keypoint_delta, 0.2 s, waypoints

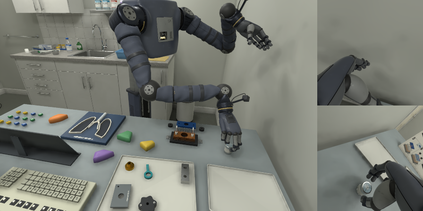R 303 486 575, 0 100 0, 14 0 -99, 44, tips 15 17 124, 24 76 125, 6 76 126, -10 40 66, -22 39 59. L 462 115 831, 13 66 -74, -95 -13 -29, 96, tips 15 12 123, 21 -106 124, 4 -106 125, -13 -107 122, -28 -104 102. Base. Camera 535, 0 46 89, 100 0 0

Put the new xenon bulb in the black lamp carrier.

R500512501500500495499500504t500500500m500500500r500501500l500500499 L500500500 B500500500
